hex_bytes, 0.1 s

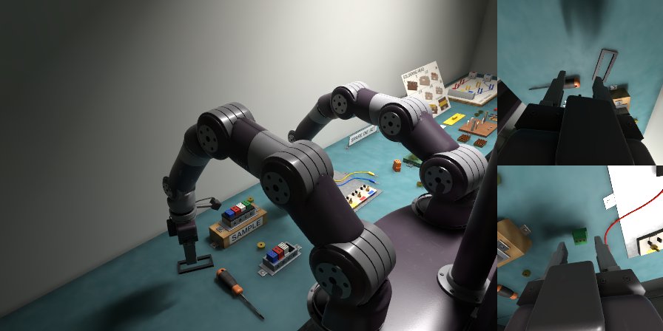R 155 735 1071, 1 100 0, 90 0 43, 54. L -187 684 723, 0 100 0, -28 0 96, 54. Base. Camera 817, -2 50 87, 100 4 0

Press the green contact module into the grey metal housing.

7FA7F48988008008006D77E388C7FE8008008003C7800800800
